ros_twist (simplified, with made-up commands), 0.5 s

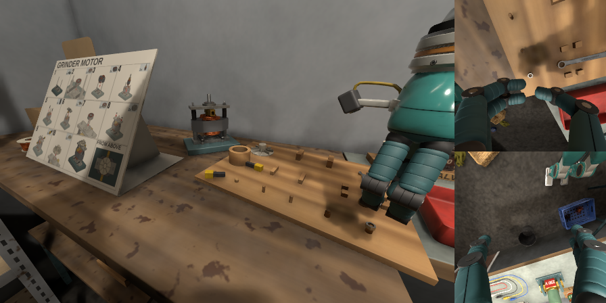R 304 -357 195, 0 0 -100, 0 100 0, 126, tips 0 -75 146, 12 74 147, -12 74 147. L 425 33 62, 0 1 -100, 98 -20 0, 12, tips 0 15 129, 12 -14 131, -12 -14 130. Base. Head 44 23. Camera 174 65 198, 66 65 -38, 70 -71 0

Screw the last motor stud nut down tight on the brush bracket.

right_twist: {linear: {x: 0.000, y: 0.000, z: 0.000}, angular: {x: 0.00, y: 0.00, z: 0.00}}
right_gripper: {position: 0.126}
right_thumb: {thumb_x: 0.000, thumb_y: 0.000, thumb_z: 0.000}
right_index: {index_x: 0.000, index_y: 0.000, index_z: 0.000}
right_middle: {middle_x: 0.000, middle_y: 0.000, middle_z: 0.000}
left_twist: {linear: {x: -0.001, y: 0.000, z: -0.038}, angular: {x: -0.01, y: -0.01, z: 0.00}}
left_gripper: {position: 0.012}
left_thumb: {thumb_x: 0.000, thumb_y: 0.000, thumb_z: 0.000}
left_index: {index_x: 0.000, index_y: 0.000, index_z: 0.000}
left_middle: {middle_x: 0.000, middle_y: 0.000, middle_z: 0.000}
cmd_vel: {linear: {x: 0.000, y: 0.000}, angular: {z: 0.000}}
head: {pan: 0.00, tilt: 0.00}
